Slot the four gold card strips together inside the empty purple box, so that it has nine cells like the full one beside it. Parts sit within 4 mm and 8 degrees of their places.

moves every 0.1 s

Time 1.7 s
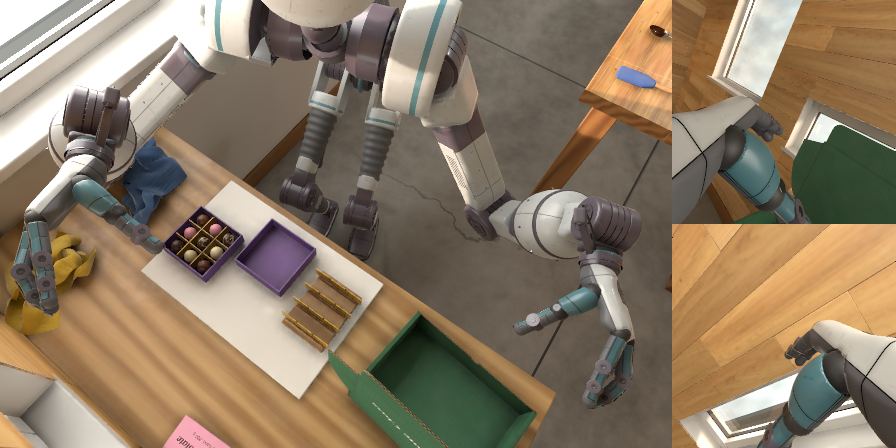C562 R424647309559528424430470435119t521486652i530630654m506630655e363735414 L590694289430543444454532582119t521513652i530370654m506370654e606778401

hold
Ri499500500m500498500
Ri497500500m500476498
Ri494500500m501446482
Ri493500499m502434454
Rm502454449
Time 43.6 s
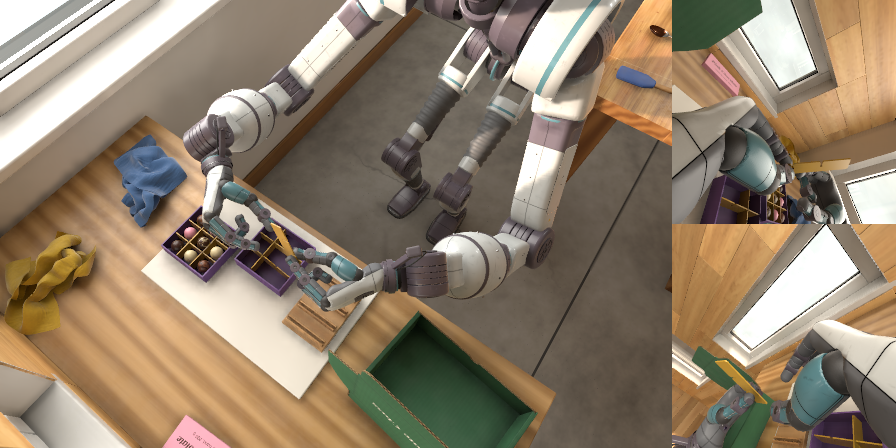C562 R463715355581518444443499418017t521532653i523584655m509554593e469768498 L483715339416496554554482582000t522452653i526436655m509444579e624779382

R509495494503511477500
R508495494503508484500
R507497495502505491500
R504497497501502496500
hold
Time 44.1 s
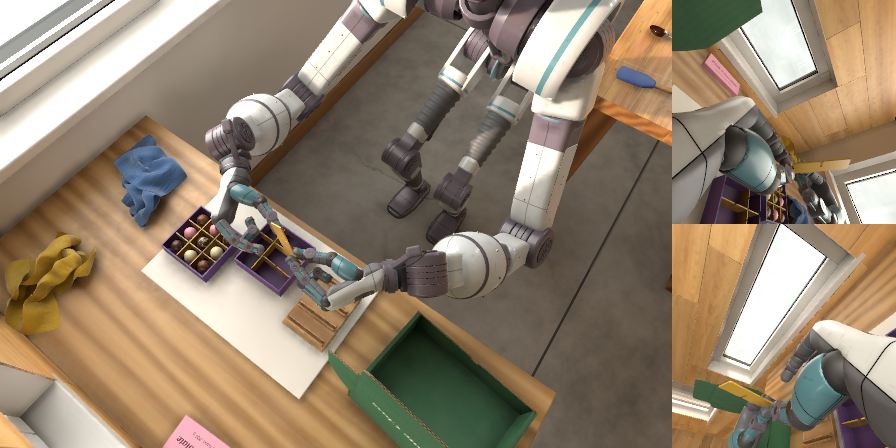C562 R467712352575500434435518426017t521532653i523584655m509554593e476774497 L483715339416496554554482582000t522452653i526436655m509444579e624779382

hold
hold
R505497498499501502500t500504500i500497500
R510494495499502503500t500505500i500495500
R515492492499502502500t500505500 L500500500
R515492490499502502500t501504500i501495500
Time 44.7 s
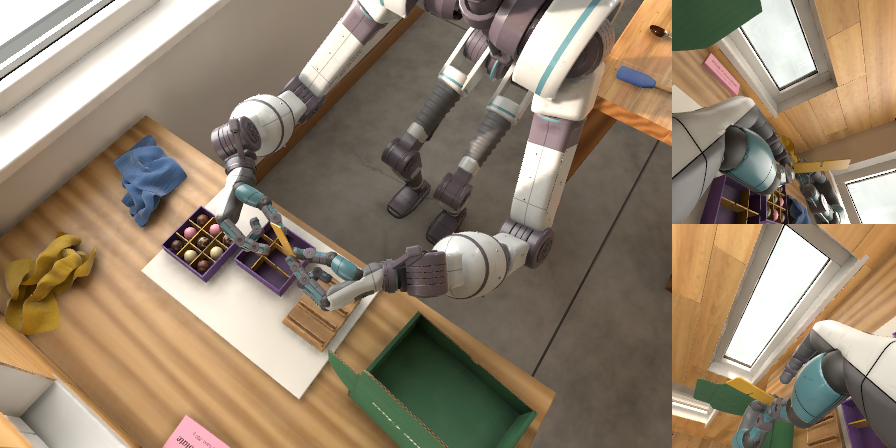C562 R470710351574501433434516427010t521536653i523580655m509554593e477774495 L483715339416496554554482582000t522452653i526436655m509444579e624779382

R513493491t501504500i501495500
R510494493t500504500i500495500 Lt502491498i501510497
R507496495t500504500i500495500
R504498497t500504500i501495500
Rt500504500i501495500
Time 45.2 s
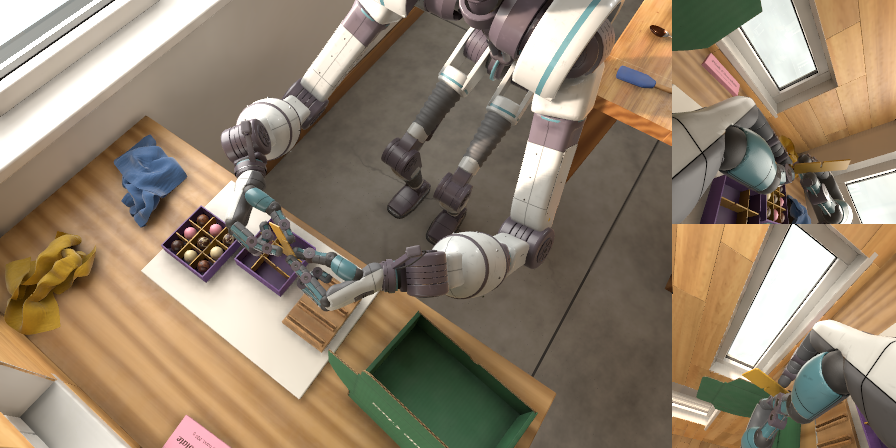C562 R475707347573502432433514427001t522542653i524573655m509554593e478774491 L483715339416496554554482582000t522453653i525436655m509444579e624779382

Rt500504500i501495500
Rt499504500i500495500
Rt499505500i500495500
Rt500505500
Rt500501499
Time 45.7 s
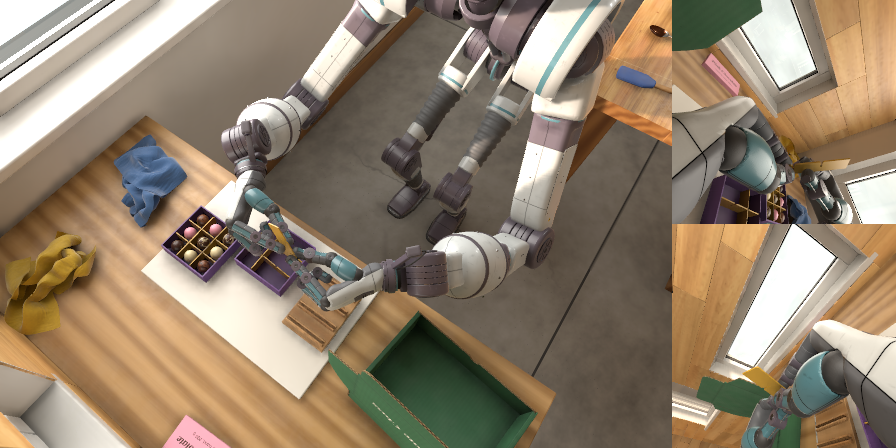C562 R475707347573502432433514427000t521547654i525567656m509554593e478774491 L483715339416496554554482582000t522453654i525436655m509444579e624779382

Rt501504498i501495498m500500498
Rt501507497i502491497m500499496
Rt501510497i501491497 Lt502492498i501507498
Rm500500496 Lt500497499i500502499
Rm500500496 Lt500501500i500499500
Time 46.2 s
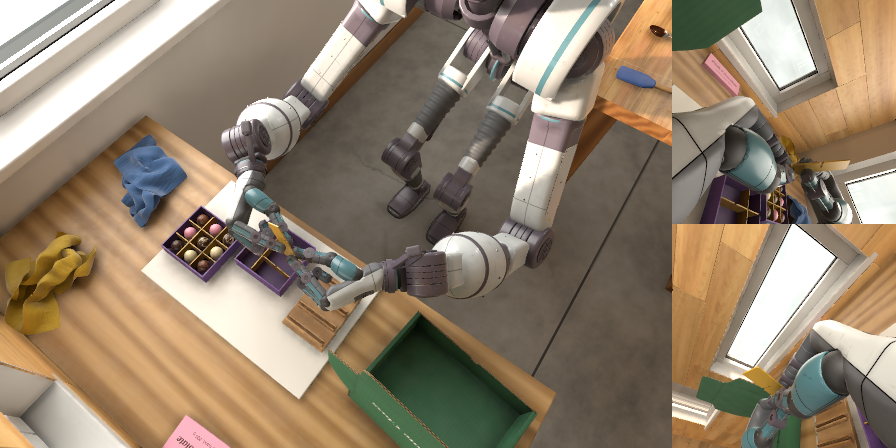C562 R475708347573502432433515427000t521548653i525565655m509553589e478774491 L483715339416496554554482582000t521454654i525436655m509444579e624779382

Rm500500496
Rm500500496
Lt500500499i499497501
Rm500500496 Lt501502499i499493501
Lt501505499i498485501m500501504
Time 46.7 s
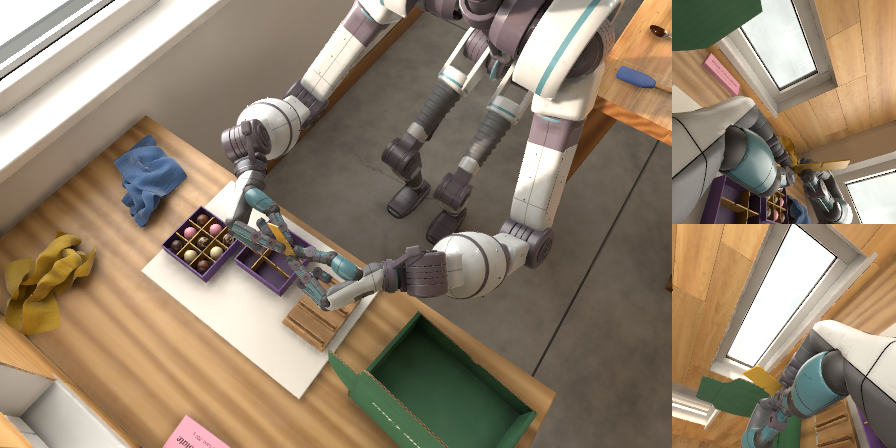C562 R475708347573502432433515427000t521548653i525565655m509554583e478774491 L483715339416496554554482582000t521456653i525435655m509444579e624779382

Lt500507500i498485500m500501508
Rm500501498 Lt500504500i499489500m500502509
Lt499500500i500499499m500500506
Lt500498500m500500505
Rm500502499 Lt500498500
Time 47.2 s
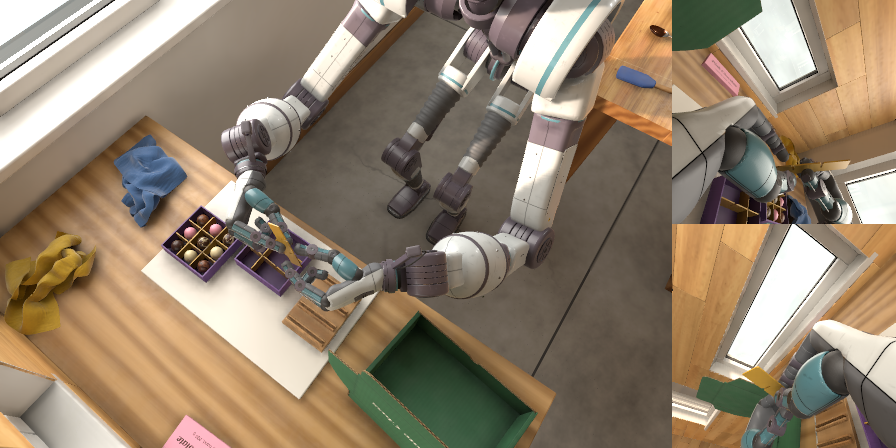C562 R474708347573502432433514427000t521548653i525565655m509554579e478774491 L483715339416496554554482582006t521461653i524423655m509446590e624779382

R497500502500499502500 L505501497m500500503
R494500505500498505500 L511502493499500499500t500499500
R492500508499495510500 L520503489496500496500
R492500508498492516500 L525504487493501492500
R491500508497488524500 L527506487488503487500
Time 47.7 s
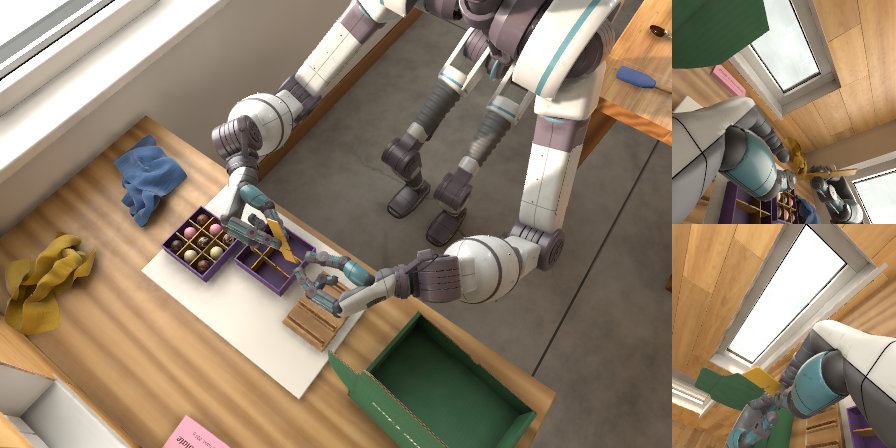C562 R472708350577511437436505423000t521548653i525565655m509556579e472770494 L490717336416503554553483583004t521459653i524424655m509446592e631777378

R492500507496485529500 L525507488483504482500
R494501506496484532500 L519508492480504479500
R496502505496483533500 L514509497478504477500
R498502504496483534500 L510511501478505476500
R499503503496483534500 L507512503478505476500
